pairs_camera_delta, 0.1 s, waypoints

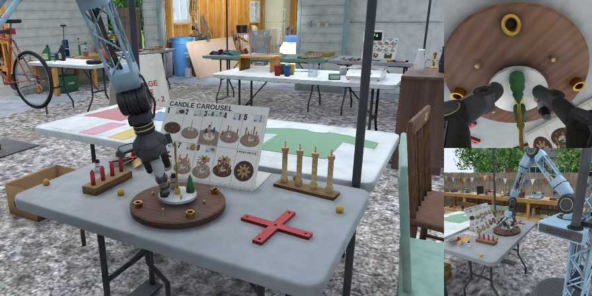R -180 108 1288, 24 88 40, -26 -34 90, 43, tips 0 -34 176, 30 117 163, 0 32 178, -30 117 164. Base. Camera 578, -1 -95 -30

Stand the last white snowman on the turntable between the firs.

position x=-7 y=-44 z=-7 rotation rx=-0.2 ry=+0.4 rz=+0.2 grip=+2 thumb thumb_x=+0 thumb_y=-1 thumb_z=+0 index index_x=+0 index_y=+7 index_z=-6 middle middle_x=+0 middle_y=+1 middle_z=+0 ring ring_x=+0 ring_y=+8 ring_z=-7
